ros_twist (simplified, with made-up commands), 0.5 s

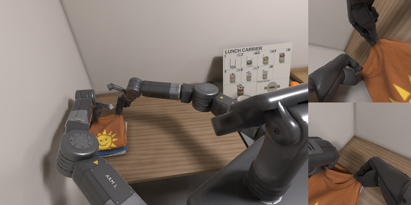R 688 69 78, -7 49 -87, 92 -30 -24, 0, tips 14 44 124, 24 45 124, 3 47 126, -10 43 56, -22 42 51. L 718 186 78, 4 34 -94, -75 63 20, 0, tips 14 -39 125, 25 -51 126, 7 -52 126, -10 -43 55, -22 -42 51. Base. Camera 30 249 764, 61 -38 -69, -56 -83 -4

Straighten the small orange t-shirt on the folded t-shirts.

right_twist: {linear: {x: 0.001, y: 0.000, z: 0.000}, angular: {x: 0.00, y: 0.00, z: 0.00}}
right_gripper: {position: 0.000}
right_thumb: {thumb_x: 0.000, thumb_y: 0.000, thumb_z: 0.000}
right_index: {index_x: 0.000, index_y: 0.000, index_z: 0.000}
right_middle: {middle_x: 0.000, middle_y: 0.000, middle_z: 0.000}
right_ring: {ring_x: 0.000, ring_y: 0.000, ring_z: 0.000}
right_little: {little_x: 0.000, little_y: 0.000, little_z: 0.000}
left_twist: {linear: {x: 0.004, y: -0.003, z: -0.002}, angular: {x: 0.00, y: 0.00, z: 0.00}}
left_gripper: {position: 0.000}
left_thumb: {thumb_x: 0.000, thumb_y: 0.000, thumb_z: 0.000}
left_index: {index_x: 0.000, index_y: 0.000, index_z: 0.000}
left_middle: {middle_x: 0.000, middle_y: 0.000, middle_z: 0.000}
left_ring: {ring_x: 0.000, ring_y: 0.000, ring_z: 0.000}
left_little: {little_x: 0.000, little_y: 0.000, little_z: 0.000}
cmd_vel: {linear: {x: 0.000, y: 0.000}, angular: {z: 0.000}}
